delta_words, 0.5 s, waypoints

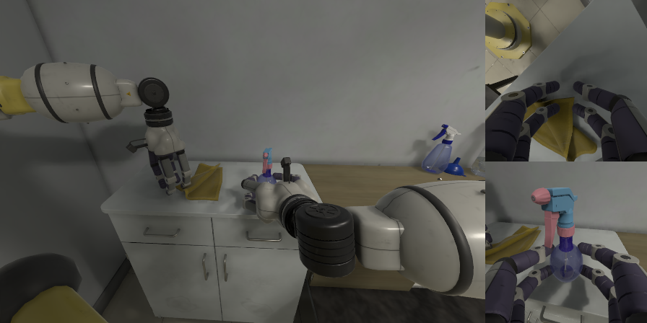R 83 355 510, -14 35 92, 99 0 15, 50, tips 29 -38 234, 29 38 233, -29 44 234, -29 -44 234. L -273 394 580, 0 100 -1, -70 1 72, 30, tips 30 28 235, 29 -28 235, -29 -27 235, -29 28 235. Camera 430, 0 45 89, 100 0 0

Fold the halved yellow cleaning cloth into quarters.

R right 0 close 14t499510498i501485496m501483496r501518495 L left 7 down 6 near 6 tipaway 0t500500500i500500500m500500500r500500500
